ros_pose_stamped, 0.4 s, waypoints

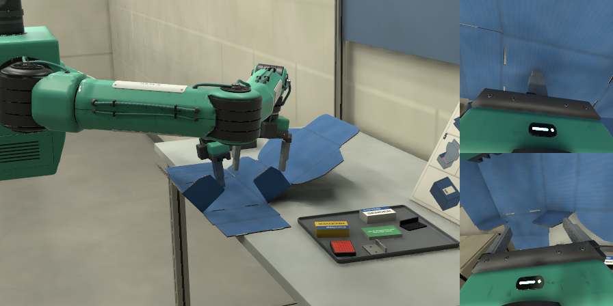R 597 -96 104, -14 0 -99, 99 2 -14, 110. L 549 81 16, 13 1 -99, 3 -100 0, 0. Base. Camera 35 -1687 602, 28 92 -27, 95 -30 -3
right_pose: {position: {x: 0.5969, y: -0.0961, z: 0.1040}, orientation: {x: -0.697, y: -0.714, z: 0.048, w: 0.053}}
right_gripper: {position: 0.1100}
left_pose: {position: {x: 0.5495, y: 0.0812, z: 0.0159}, orientation: {x: -0.998, y: -0.017, z: -0.064, w: 0.003}}
left_gripper: {position: 0.0000}
base: {forward: 0.0000, left: 0.0000, turn_left: 0.000}

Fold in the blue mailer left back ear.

right_pose: {position: {x: 0.5627, y: -0.0966, z: 0.1062}, orientation: {x: -0.697, y: -0.715, z: 0.033, w: 0.041}}
left_pose: {position: {x: 0.5477, y: 0.0820, z: 0.0061}, orientation: {x: -0.998, y: -0.016, z: -0.060, w: 0.005}}
